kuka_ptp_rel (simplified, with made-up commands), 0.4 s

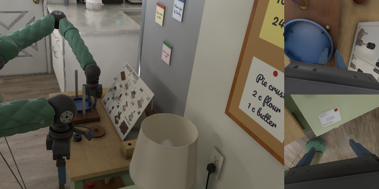R joints 20 115 -12 124 115 -85 26, 497 -549 303, 0 0 -100, 0 -100 0, 110. L joints 112 55 -123 127 -89 70 -22, 606 247 47, 0 0 -100, 100 1 0, 23. Torso joints 591. Base. Camera 564 -1275 968, 19 86 -48, 98 -17 9

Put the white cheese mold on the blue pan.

R: PTP_REL {A1 0.09, A2 0.02, A3 -0.06, A4 0.03, A5 0.01, A6 0.00, A7 -0.01}
L: PTP_REL {A1 3.66, A2 1.31, A3 1.78, A4 0.02, A5 4.39, A6 3.45, A7 -2.64}
